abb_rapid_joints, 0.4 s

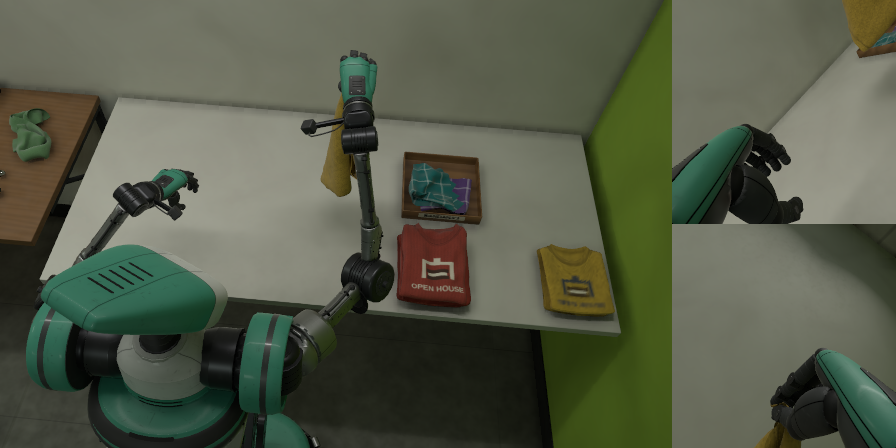R joints 82 35 -12 93 38 -59 10, 647 -289 1403, 87 13 -47, 47 5 88, 0, tips 14 37 124, 21 48 125, 3 49 127, -13 47 121, -27 49 109. L joints 45 31 -25 124 34 -87 24, 529 110 1016, 25 -10 -96, -90 33 -27, 40, tips 15 -19 124, 21 -74 125, 4 -74 125, -13 -75 122, -28 -77 109. Torso joints 230. Base. Camera -371 -353 2262, 57 4 -82, 11 -99 2
T_ROB_R: MoveAbsJ [81.9,35.1,-11.8,92.5,38.1,-59.2,10.5], vmax, fine, tool0;
T_ROB_R: g_MoveTo 0.0;
T_ROB_R: Set_thumb [13.9,37.5,124.3];
T_ROB_R: Set_index [21.3,48.5,125.1];
T_ROB_R: Set_middle [3.5,49.4,126.9];
T_ROB_R: Set_ring [-12.6,47.2,121.2];
T_ROB_R: Set_little [-27.2,49.2,109.3];
T_ROB_L: MoveAbsJ [45.3,31.0,-24.8,124.2,33.7,-87.2,24.1], vmax, fine, tool0;
T_ROB_L: g_MoveTo 40.0;
T_ROB_L: Set_thumb [14.8,-19.3,123.9];
T_ROB_L: Set_index [21.1,-74.3,125.5];
T_ROB_L: Set_middle [4.2,-74.3,125.3];
T_ROB_L: Set_ring [-12.8,-74.6,122.0];
T_ROB_L: Set_little [-27.6,-76.8,109.0];
Set_torso [229.6];
Set_base [0.0,0.0,0.0];

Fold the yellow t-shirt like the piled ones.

T_ROB_R: MoveAbsJ [81.9,35.2,-11.6,92.5,38.3,-59.2,10.4], vmax, fine, tool0;
T_ROB_R: Set_thumb [20.6,77.5,101.6];
T_ROB_R: Set_index [18.1,25.8,112.8];
T_ROB_R: Set_middle [4.9,35.1,118.4];
T_ROB_R: Set_ring [-12.6,47.8,121.1];
T_ROB_R: Set_little [-27.1,49.7,109.2];
T_ROB_L: MoveAbsJ [45.5,30.9,-25.0,124.1,33.6,-87.3,24.2], vmax, fine, tool0;
T_ROB_L: g_MoveTo 39.9;
T_ROB_L: Set_thumb [14.9,-19.2,124.0];
T_ROB_L: Set_index [21.1,-73.8,125.5];
T_ROB_L: Set_middle [4.2,-73.8,125.3];
T_ROB_L: Set_ring [-12.8,-74.1,121.9];
T_ROB_L: Set_little [-27.6,-77.0,109.0];
Set_base [-8.8,40.1,-0.1];
